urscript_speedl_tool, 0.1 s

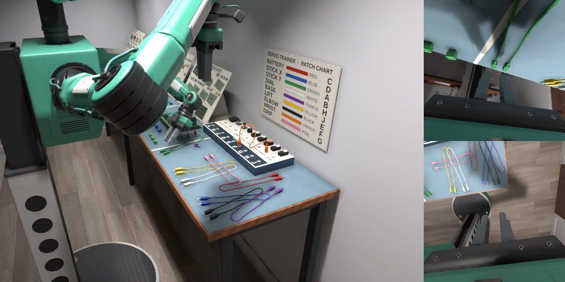R -20 215 819, -1 100 0, 44 0 -90, 19. L -194 621 1264, -51 71 -49, 70 1 -71, 19. Base. Camera 669, 0 44 90, 100 0 0

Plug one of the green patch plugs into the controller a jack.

speedl(in_tool([0.000, 0.000, 0.000, 0.00, 0.00, 0.00]), a=5) # right
rq_move(210) # right
speedl(in_tool([0.001, -0.003, 0.061, 0.07, 0.00, 0.06]), a=5) # left
rq_move(211) # left
set_base([0.000, 0.000, 0.00])
